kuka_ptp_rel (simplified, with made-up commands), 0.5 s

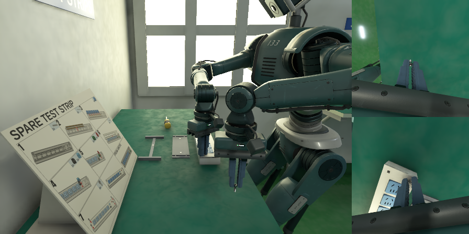R joints 76 -12 -96 76 -103 85 -39, 362 151 46, 0 0 -100, 78 63 -1, 8. L joints 73 93 -88 124 -97 77 114, 310 400 87, 0 -1 -100, 99 -13 0, 8. Torso joints 387. Base. Camera 453 887 402, 0 -96 -30, -100 0 0

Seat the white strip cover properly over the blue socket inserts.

R: PTP_REL {A1 0.88, A2 -0.34, A3 -0.96, A4 -0.38, A5 1.14, A6 -0.63, A7 -16.70}
R: GRIP(0.1)
L: GRIP(0.0)
